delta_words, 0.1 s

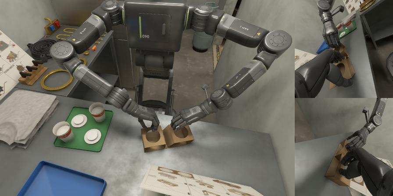R 5 691 404, 14 93 -33, 98 -9 17, 16, tips 15 32 125, 21 62 126, 4 62 125, -13 63 122, -28 65 109. L 165 704 431, -20 98 -4, 96 21 18, 77, tips 15 -1 124, 21 -93 125, 4 -93 125, -13 -94 121, -28 -94 107. Base. Camera 763, 0 76 65, 100 0 0

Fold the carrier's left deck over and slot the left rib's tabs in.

R left 1 down 6 away 1 tipaway 0 open 2t503498501i500500500m500500500r500500500l500500500 L left 1 down 3 near 1 close 1t499500500i500499500m500499500r500500500l500499500 B500500500
